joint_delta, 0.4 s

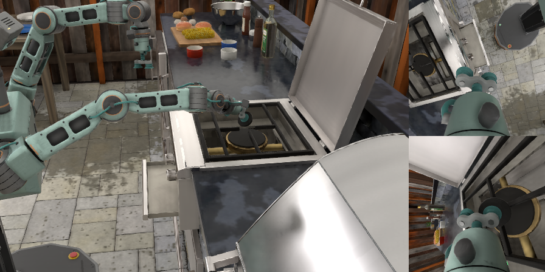R joints 118 -11 -26 39 -36 -7 -106, 870 -112 1015, 81 36 -47, -10 -69 -72, 0. L joints 156 -1 30 66 -3 -87 75, 532 33 1164, -1 -20 -98, -71 69 -13, 40. Torso joints 492. Camera 310 -1402 1682, 26 84 -48, 96 -30 0

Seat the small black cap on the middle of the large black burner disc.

R440504522388533463523500 L501500500501500500500500
